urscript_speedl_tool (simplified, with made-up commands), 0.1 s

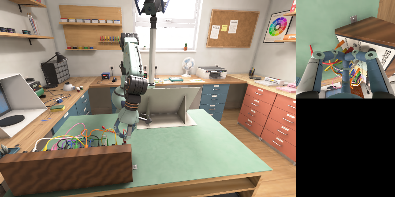R -107 397 498, -24 97 -10, -60 -23 -76, 1, tips 0 -10 134, 6 3 131, -7 5 134. Base. Camera 1339, 0 38 93, 100 -1 0

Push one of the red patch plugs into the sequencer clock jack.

speedl(in_tool([-0.004, 0.009, 0.015, 0.00, 0.00, 0.00]), a=5)
rq_move(255)
set_thumb([0.000, 0.000, 0.000])
set_index([0.000, 0.000, 0.000])
set_middle([0.000, 0.000, 0.000])
set_base([0.000, 0.000, 0.00])
